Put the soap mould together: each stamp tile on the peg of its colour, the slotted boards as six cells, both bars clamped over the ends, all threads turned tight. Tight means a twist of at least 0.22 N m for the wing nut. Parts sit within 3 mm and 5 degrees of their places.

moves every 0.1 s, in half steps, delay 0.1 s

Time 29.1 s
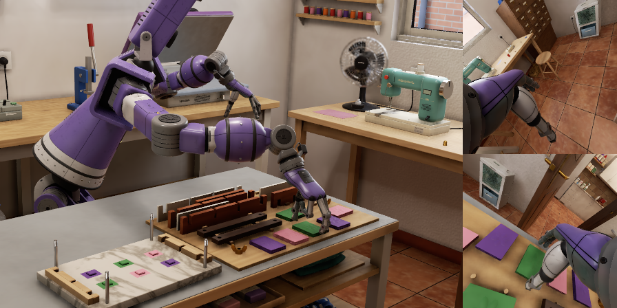C515 R555653647500600500565500424086t515496624i524597626m506597625r490540566e463603665 L514631861500600500400500495096t515512623i521394624m504394625r487393622e436614903

R500512500
hold
hold
Rt500503500i500498500m501497500
Rt500505500i500496500m501495500
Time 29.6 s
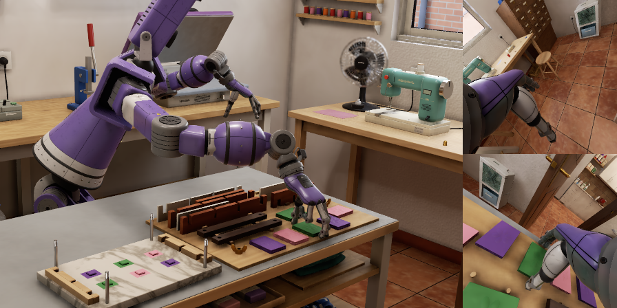C515 R555656647500600500565500424086t515496624i524597626m506597625r490540566e463604665 L514631861500600500400500495096t515512623i521394624m504394625r487393622e436614903

Rt500505500i500496500m500495500
Rt500505500i500496500m500494501
Rt500505500i500496500m500494501
Rt500505500i500496500
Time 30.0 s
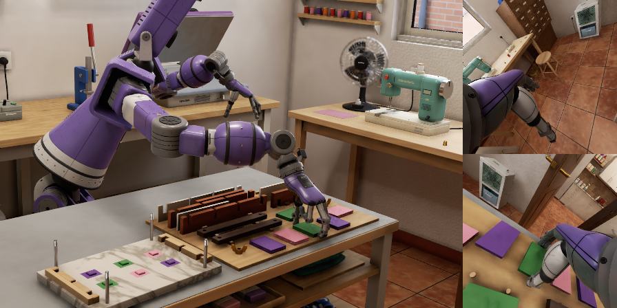C515 R555656647500600500565499424076t515502624i524592626m506594625r490540566e463604665 L514631861500600500400500495096t515512623i521394624m504394625r487393622e436614903

Rt500505500i500496500m500495500
Rt500499500i500501500m500495500
Rt500499500m500495500
Rt500502500i499500500m500499500
Rt500508500i500496500m500497500r500500499
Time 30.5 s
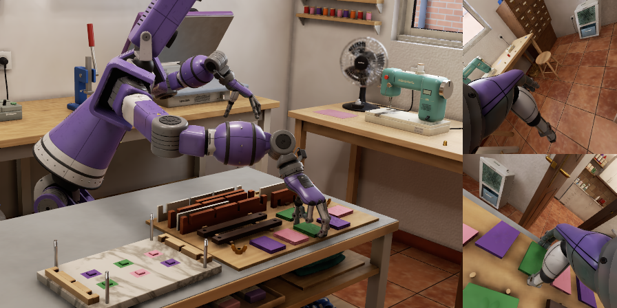C515 R555656647500600499566499424073t515504624i523591626m506591625r490540566e463604665 L514631861500600500400500495096t515512623i521394624m504394625r487393622e436614903

Rt501514500i500494500m500494500r500500497
R499500502t501516500i500492500m500492500
R499486502r500500497
R496468499500502500500t501515499i499491500m500491499r500500497
R482448489500508500500
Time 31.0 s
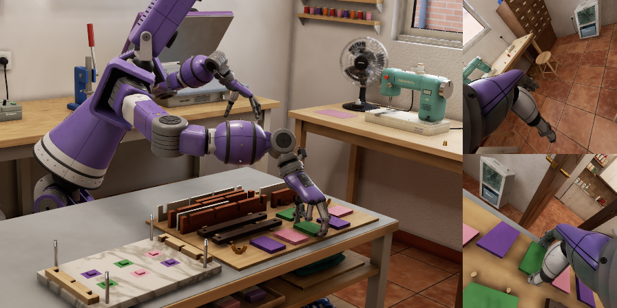C515 R555654647500600500566500424069t515506624i524590625m506590625r490540562e463604665 L514631861500600500400500495096t515512623i521394624m504394625r487393622e436614903

R463444477500514500500r500500497
R433460458500526500500
R406482442502538501500t500516500i500493501r500501497
R390496434502544501500
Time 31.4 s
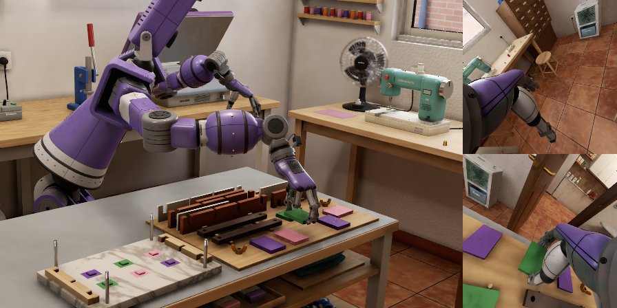C515 R545645641500600499554499416069t515505624i523589625m507590625r490540559e457601661 L514631861500600500400500495096t515512623i521394624m504394625r487393622e436614903

R389500436500544500500
R388500433499544502500r500501498
R386498433501544502500
R386500433501544502500
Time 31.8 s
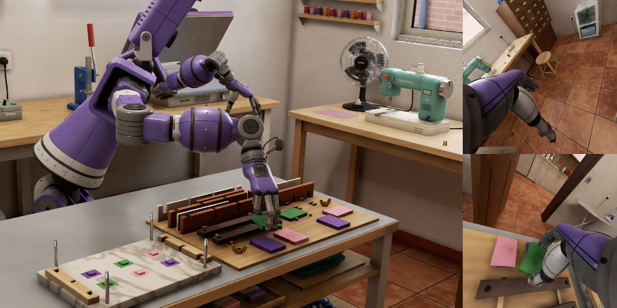C515 R522645627500600500526499403069t515505624i524590626m507590625r490542556e441595656 L514631861500600500400500495096t515512623i521394624m504394625r487393622e436614903

R387500431500546500500
R388500433500544500500e441478496
R388498433499544502500
R391500436501544502500
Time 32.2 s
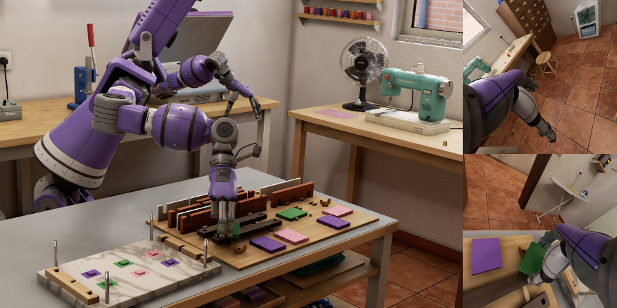C515 R499645613501600500494500400069t515505624i524589626m507590625r490542556e428589655 L514631861500600500400500495096t515512623i521394624m504394625r487393622e436614903

R392500434499542502500
R400500441500540500500
R413498448500536500500
R424498454499530502500
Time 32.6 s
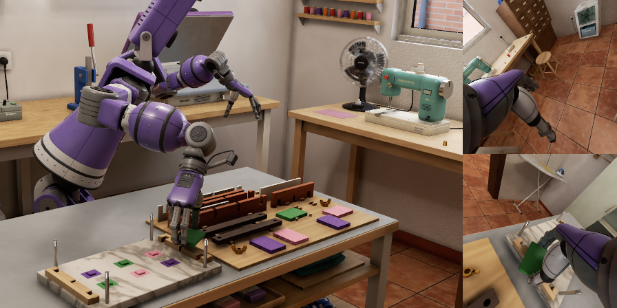C515 R478644600500600500465500406069t515505624i524589626m507590625r490542556e419585655 L514631861500600500400500495096t515512623i521394624m504394625r487393622e436614903

R424498454499530502500
R413500448500534500500
R400500441500540500500
R404502442500538500500t502516500i499493500r500501500e498506499
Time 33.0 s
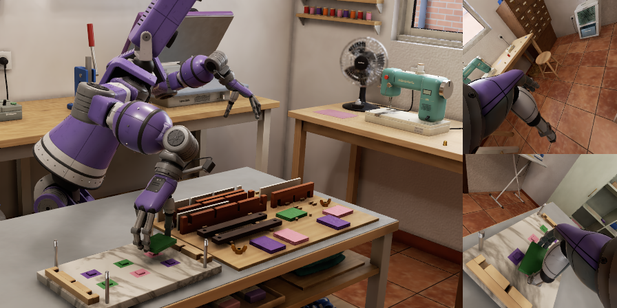C515 R460644589500600500444500417069t515505624i524589626m507590625r490542556e415583656 L514631861500600500400500495096t515512623i521394624m504394625r487393622e436614903

R417504449499532502500e505512497
R449514469499520502500
R477522487499510502500
R495518496
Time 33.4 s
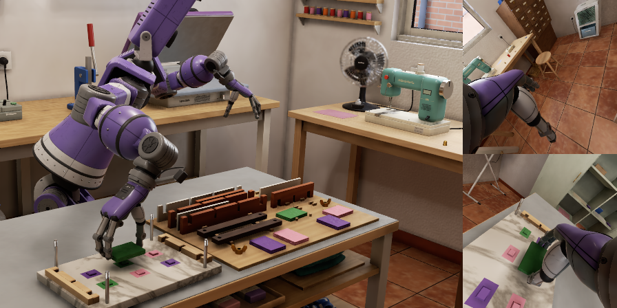C515 R446646580500600501428500430069t516505625i523590626m507590625r490543556e416585656 L514631861500600500400500495096t515512623i521394624m504394625r487393622e436614903

hold
Rt500516499m500493500
hold
R501500502498500499500
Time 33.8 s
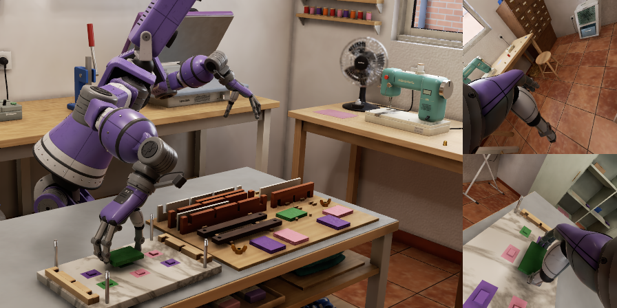C515 R445648580499600501428500431069t516506625i523590626m507590625r490543556e417585655 L514631861500600500400500495096t515512623i521394624m504394625r487393622e436614903

R500506508496498499500
R500512515496498499500
R498514514
R499516510498500499500
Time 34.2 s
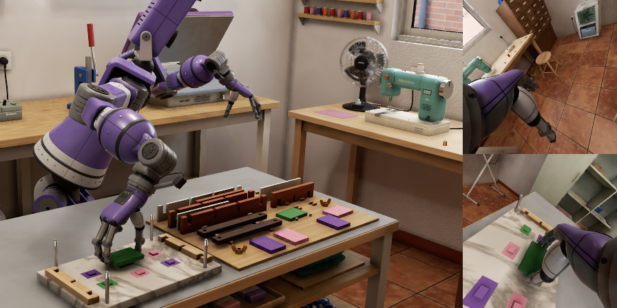C515 R445650582500600498428499430069t516506624i523590626m507590625r490543556e414584656 L514631861500600500400500495096t515512623i521394624m504394625r487393622e436614903

R501514504
R499512502
Rt499515499i500492500m500492499
R500502500
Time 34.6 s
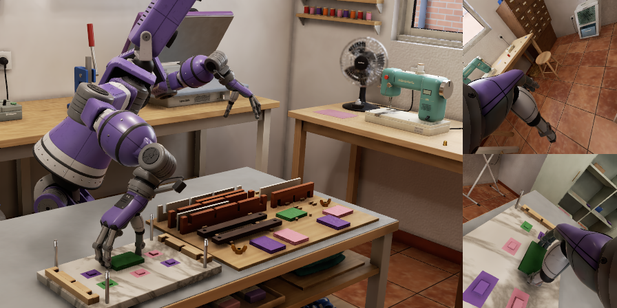C515 R445652583500600498428498430069t516506624i523590626m507590625r490543556e414584656 L514631861500600500400500495096t515512623i521394624m504394625r487393622e436614903

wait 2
Rt500512500i499494500m500494500
Rt500504500i500498500m500498500
Rt500499500i500501500m500501500
Rt500499500i500501500m500501500
Rt500498500i500502500m500502500
Rt500498500i500502500m500502500
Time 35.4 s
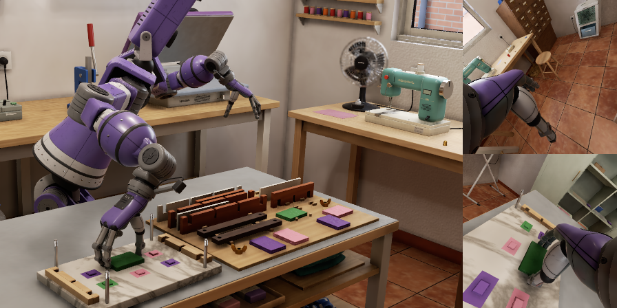C515 R445652583500600498428498430073t515504624i524591625m507591625r490543556e414584656 L514631861500600500400500495096t515512623i521394624m504394625r487393622e436614903

Rt500493500i500505500m500505500r500499502
Rt500493500i500505500m500505500r500499505
Rr500497506
Rr500498506
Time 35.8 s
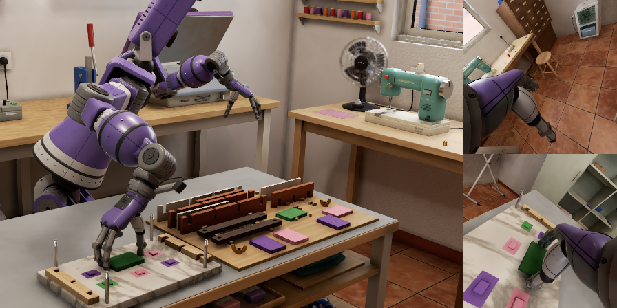C515 R445652583500600498428498430083t515498624i524596625m507596625r490542558e414584656 L514631861500600500400500495096t515512623i521394624m504394625r487393622e436614903

R500498500r500499505
R500488500m499500500
R500476500r500500502
R500470500
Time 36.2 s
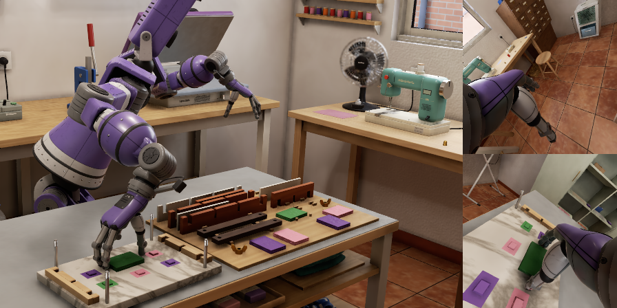C515 R446652583500600498428498430086t515496624i524597625m507597625r490540565e414584656 L514631861500600500400500495096t515512623i521394624m504394625r487393622e436614903

R500472500r500500501
R498484499
R500494500
R500500500
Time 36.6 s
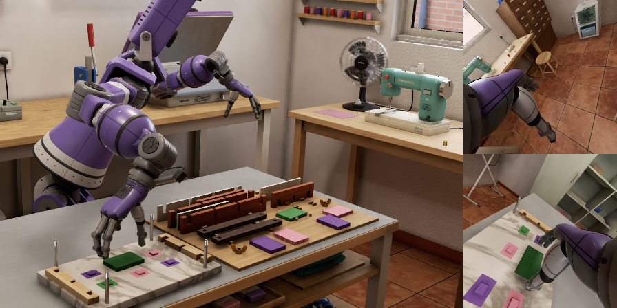C515 R445646583500600498428498430086t515496624i524597625m506597625r490540566e413583656 L514631861500600500400500495096t515512623i521394624m504394625r487393622e436614903

hold
R500498500t500504500i500497500m500497500
R504486501499496502500t500509500i500492500m500492500
R509476505499490502500t500502500i500499500m500499500
R531482517501472502500t500507501i500497500m500496500r500500499
R550494531501452502500t500504500i500496500m500496500r500500501
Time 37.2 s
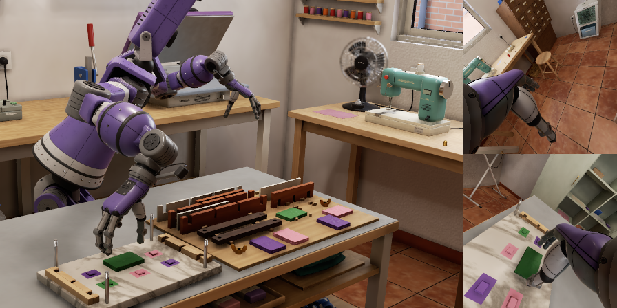C515 R446644583499600497431498428075t515502624i524592625m506592625r490540566e412582656 L514631861500600500400500495096t515512623i521394624m504394625r487393622e436614903

R564502537501440502500i500496500r500500501
R566502539503436503500t500502500i500495500m500496500r500500501e477496506
R568504540503436503500t500503500i500498500r500500499
R568504538501436502500t500509500i499495500m500495500r500500497
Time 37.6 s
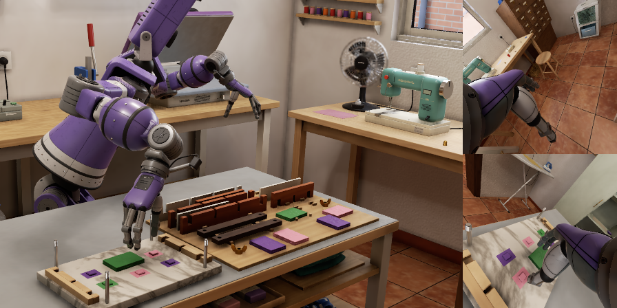C515 R458643590498600498464497407067t515506625i524588625m506588625r490540567e407580658 L514631861500600500400500495096t515512623i521394624m504394625r487393622e436614903

R568504540501436502500t500501500i500499500m500499500r500500499
R566504539501436502500t500498500r500500501
R566504539501436502500
R566504537501438504500
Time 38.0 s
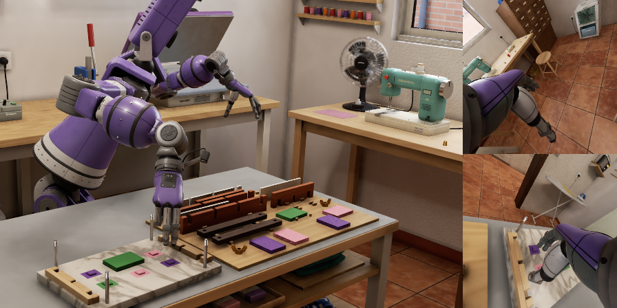C515 R472644599496600497510498400061t515509625i524585625m506586625r490540565e405579658 L514631861500600500400500495096t515512623i521394624m504394625r487393622e436614903

R568504540499436504500
R570504540499434504500e507512496
R568504540499436502500
R568504540499436502500
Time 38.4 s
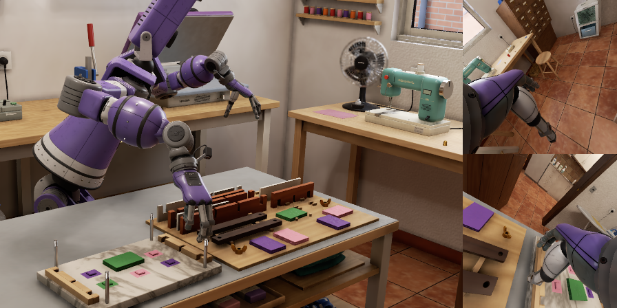C515 R486645607494600495553499415063t515508625i524586625m506586625r490540566e407580658 L514631861500600500400500495096t515512623i521394624m504394625r487393622e436614903

R566504539498436501500
R568504540498436501500
R566504539498436501500
R568504540497436503500
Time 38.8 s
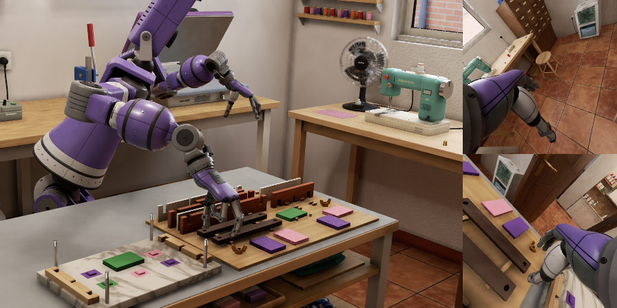C515 R500646615496599491585499448063t515508625i524586625m506586625r490540566e412583656 L514631861500600500400500495096t515512623i521394624m504394625r487393622e436614903

R566504539496436501500
R567504542496434501500
R566504539496434501500
R566504539496434501500
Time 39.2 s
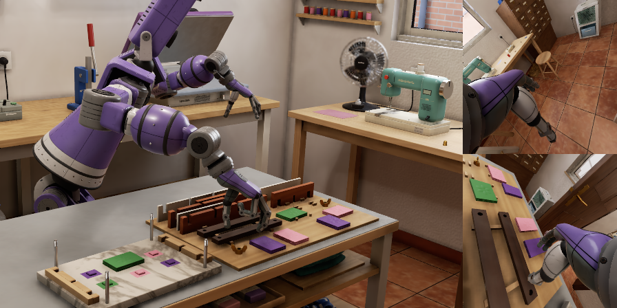C515 R514646624500599487600499491063t515508625i524586625m506586625r490540566e421587655 L514631861500600500400500495096t515512623i521394624m504394625r487393622e436614903

R566504539496434499500
R566504539496436499500
R566504539496436499500
R561504536496440499500
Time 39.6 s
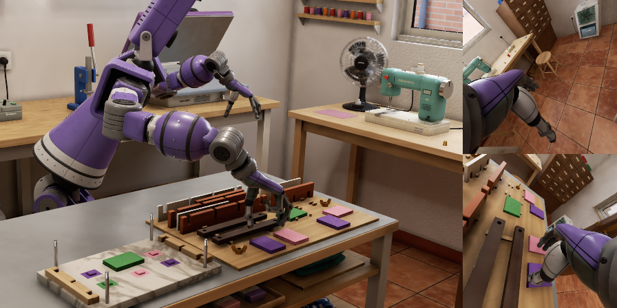C515 R528647632506599486593500537063t515508625i524586625m506586625r490540566e436593655 L514631861500600500400500495096t515512623i521394624m504394625r487393622e436614903

R548502528496452499500
R532502519498468499500
R514502508
R506500502498496499500
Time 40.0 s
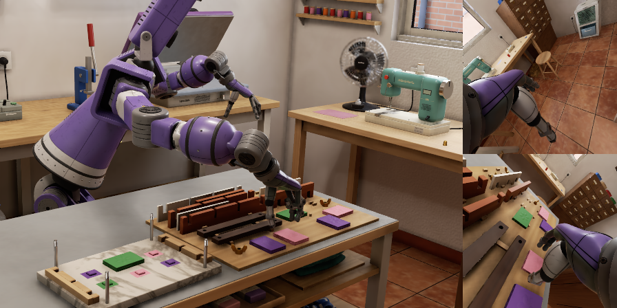C515 R538648638511599487575500566063t515508625i524586625m506586625r490540566e452597659 L514631861500600500400500495096t515512623i521394624m504394625r487393622e436614903

hold
hold
R501510498
R502522494
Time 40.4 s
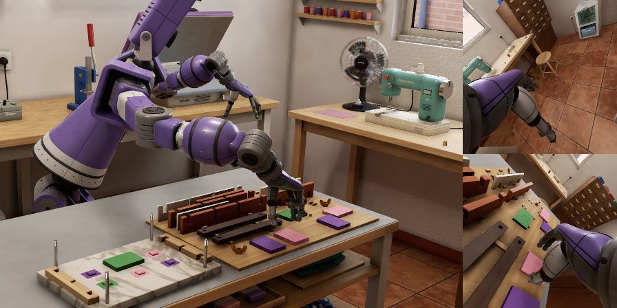C515 R539648638512598487574500568063t515508625i524586625m506586625r490540566e453598660 L514631861500600500400500495096t515512623i521394624m504394625r487393622e436614903

R504530495
R504532495
R503526497
R503520497
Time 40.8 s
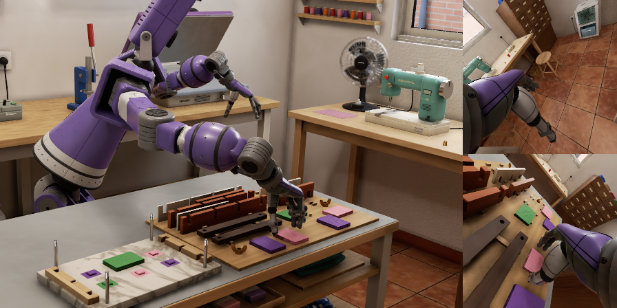C515 R539653637512598487574500568063t515508625i524586625m506586625r490540566e455599660 L514631861500600500400500495096t515512623i521394624m504394625r487393622e436614903

R502512499
hold
hold
R499506498502500499500t500502500i500497500m500497500
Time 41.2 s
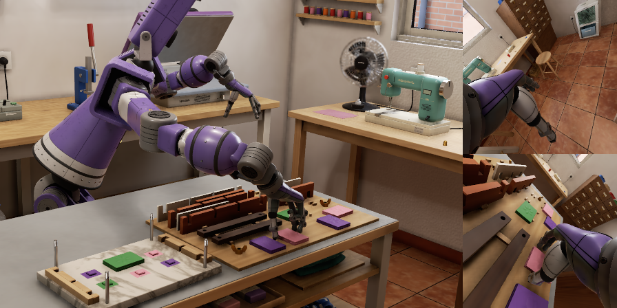C515 R540655637512598487574500568063t515508625i524585625m506586625r490540566e456600661 L513631861500600500400500495096t515512623i521394624m504394625r487393622e436614903

R499504498504498495500t500504500i500495500m500495500
R499504498503498497500i500495500
Rt500504500i500495500m500495500
Rt500504500i500495500m500495500
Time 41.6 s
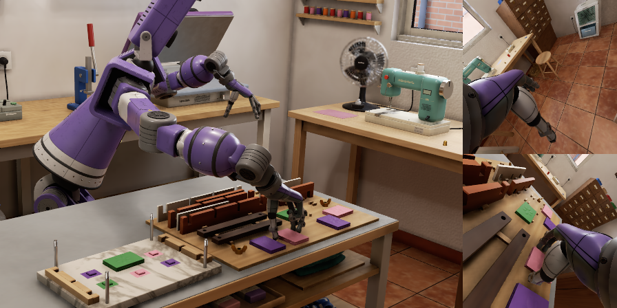C515 R539655637515598489573497568058t515509625i524581625m506582625r490540566e455601661 L514631861500600500400500495096t515512623i521394624m504394625r487393622e436614903

Ri500495500m500495500
Rt500505500i500495500m500495500
Ri500495500m500495500
Rt500505500i500495500m500495500
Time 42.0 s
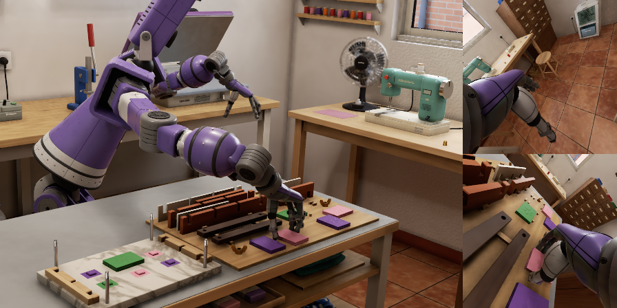C515 R539655637514598489573497568052t515509625i524576625m506576625r490540566e456601661 L514631861500600500400500495096t515512623i521394624m504394625r487393622e436614903

Rt500502500i500499500m500499500
Rt500508499i500498499m500498499r500500499
Rt500514499i499496499m500496498r500500497
R500504500t501518498i499494499m500494498
R499502502t501516499r500500497
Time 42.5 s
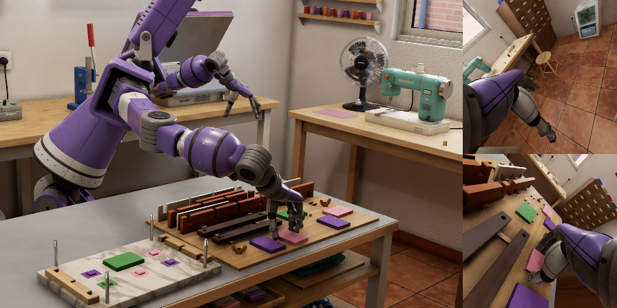C515 R540655637514598489573497568049t515510624i524573625m506574625r490540565e456601661 L514631861500600500400500495096t515512623i521394624m504394625r487393622e436614903

R499500502t501517499i499492499m500493499r500500497
hold
Rr500500497
Rm500493498
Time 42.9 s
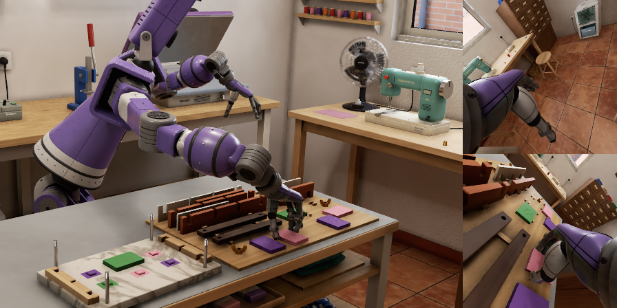C515 R539655637514598489573497568047t515511624i523573625m506573625r490540561e455601661 L514631861500600500400500495096t515512623i521394624m504394625r487393622e436614903

Rt502517498r500501497
hold
hold
R500484500r500501498
R498468499500502500500e493480494
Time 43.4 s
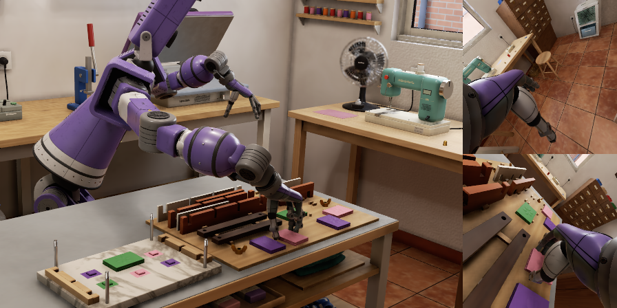C515 R539655637514598490573497568047t515511625i523573626m506573625r490541558e455601661 L514631861500600500400500495096t515512623i521394624m504394625r487393622e436614903

R486450492500510500500
R469446483500520500500
R440460469500536500500
R416480458500550500500
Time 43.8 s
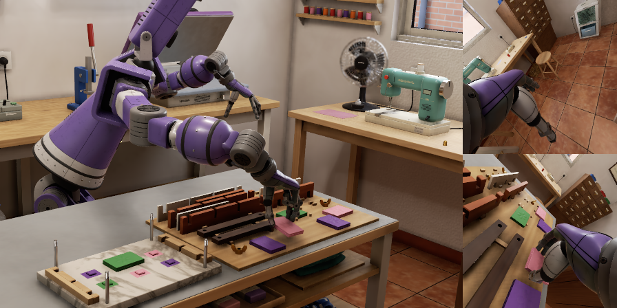C515 R535645635513598488579497561046t515512624i523574626m506572625r490542556e449596658 L514631861500600500400500495096t515512623i521394624m504394625r487393622e436614903

R401494451502560501500
R400496451502562499500
R398498448500564500500
R400498449500562500500
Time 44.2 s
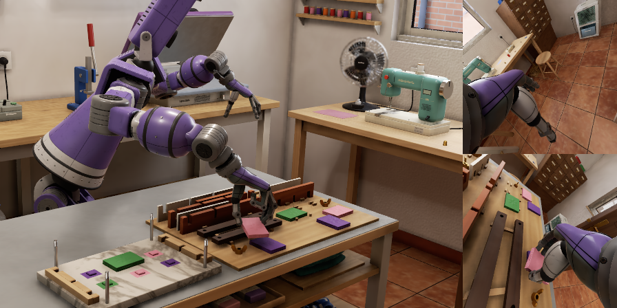C515 R515644624507598484597496523046t515512624i523574626m506572625r490542556e425590655 L514631861500600500400500495096t515512623i521394624m504394625r487393622e436614903

R400500449502562501500e418462516
R402500450502560501500e430462520
R398498448500564500500e440454522
R400498449500564500500e452450524
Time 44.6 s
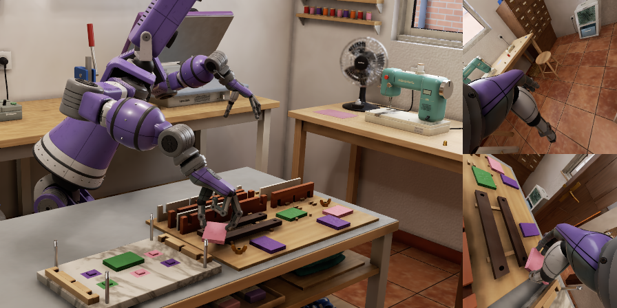C515 R494644613499598483598497479046t515512624i523574626m506572625r490542556e408581657 L514631861500600500400500495096t515512623i521394624m504394625r487393622e436614903

R400498449500564500500e460454524
R404500450500560500500
R412504452500556500500
R424506460500548500500
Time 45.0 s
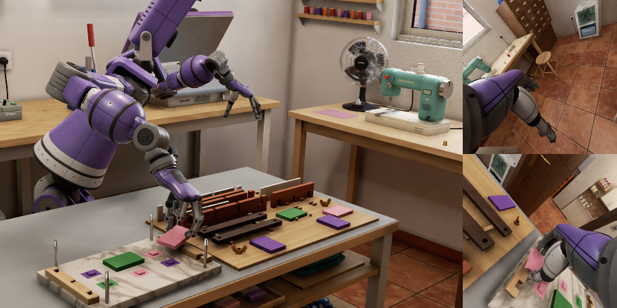C515 R474644603492598484579497439046t515512624i523574626m506572625r490542556e399572662 L514631861500600500400500495096t515512623i521394624m504394625r487393622e436614903

R453514474500530500500
R480522490500514500500
R496518499
R500506500
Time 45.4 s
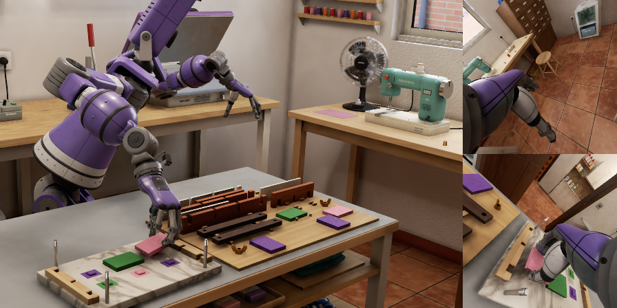C515 R465647599490599486566496425046t515512624i523574626m506572625r490542556e398570663 L514631861500600500400500495096t515512623i521394624m504394625r487393622e436614903

Rt500515498i500490498m500496499r500501499
hold
R500500500
R498506499495500503500
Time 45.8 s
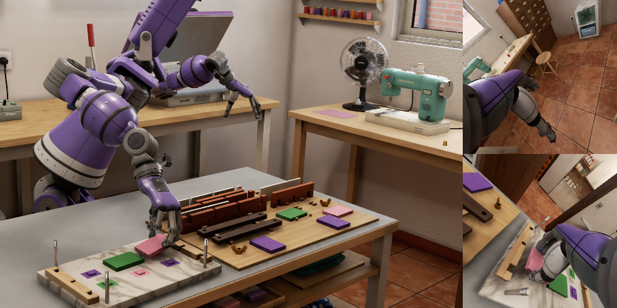C515 R465647598490599486566496425046t514512624i524574626m506572625r490543555e398570663 L514631861500600500400500495096t515512623i521394624m504394625r487393622e436614903

R498510499491500504500
R500514500t502515498
R500514500
hold
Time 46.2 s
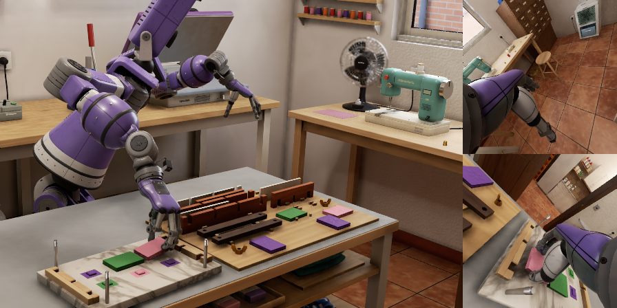C515 R465649598488598482566494425046t514512624i525574626m506572625r490543555e398570663 L514631861500600500400500495096t515512623i521394624m504394625r487393622e436614903

hold
hold
R501506502493500504500
R503510505487502509500
